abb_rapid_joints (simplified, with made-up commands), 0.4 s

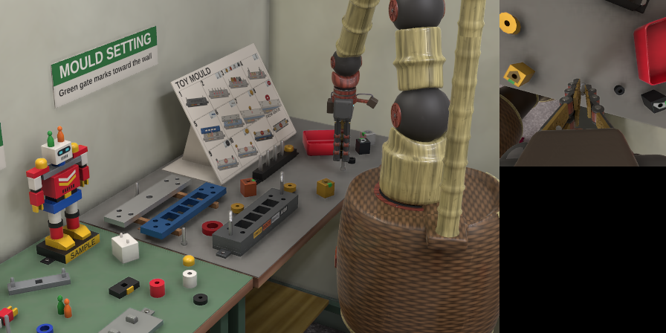R joints 69 19 37 95 0 29 -67, 216 -491 66, 0 0 -100, -3 -100 0, 9. Torso joints 342. Base. Camera 149 1698 1017, 14 -90 -42, -99 -15 0
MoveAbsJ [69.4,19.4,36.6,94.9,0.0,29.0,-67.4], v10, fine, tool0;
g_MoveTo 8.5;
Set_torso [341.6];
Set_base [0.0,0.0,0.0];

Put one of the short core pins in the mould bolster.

MoveAbsJ [64.6,9.2,34.7,102.0,-0.1,34.1,-62.6], v300, fine, tool0;
g_MoveTo 5.7;
Set_base [0.1,-0.2,0.0];
